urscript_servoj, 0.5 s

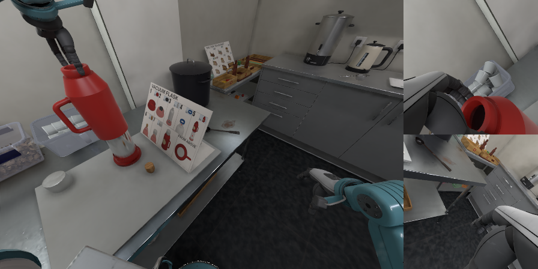R joints 14 29 -6 134 22 -98 24, 428 -266 122, 0 0 -100, 100 0 0, 96, tips 15 -12 123, 21 106 124, 4 106 125. L joints -32 118 64 90 74 -108 79, 474 493 441, 0 0 -100, -41 -91 0, 60, tips 16 -9 124, 22 -84 125, 4 -85 125. Torso joints 313. Base. Head 14 43. Camera 147 21 574, 71 18 -68, 25 -97 0
servoj([0.2398, 0.5111, -0.1048, 2.3395, 0.3802, -1.7044, 0.4208]) # right
rq_move(0) # right
set_thumb([0.015, -0.012, 0.123]) # right
set_index([0.021, 0.106, 0.124]) # right
set_middle([0.004, 0.106, 0.125]) # right
servoj([-0.5610, 2.0532, 1.1209, 1.5754, 1.2867, -1.8774, 1.3866]) # left
rq_move(95) # left
set_thumb([0.016, -0.009, 0.124]) # left
set_index([0.022, -0.084, 0.125]) # left
set_middle([0.004, -0.085, 0.125]) # left
set_torso([0.313])
set_base([0.000, 0.000, 0.0000])
set_head([0.2509, 0.7519])

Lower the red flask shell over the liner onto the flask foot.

servoj([0.2397, 0.5112, -0.1045, 2.3406, 0.3803, -1.7047, 0.4212]) # right
servoj([-0.5433, 2.3515, 0.6645, 1.3636, 1.6315, -1.9085, 2.1029]) # left
rq_move(135) # left
set_thumb([0.019, -0.050, 0.114]) # left
set_index([0.020, -0.056, 0.120]) # left
set_middle([0.005, -0.070, 0.122]) # left
set_base([0.000, 0.000, 0.0002])
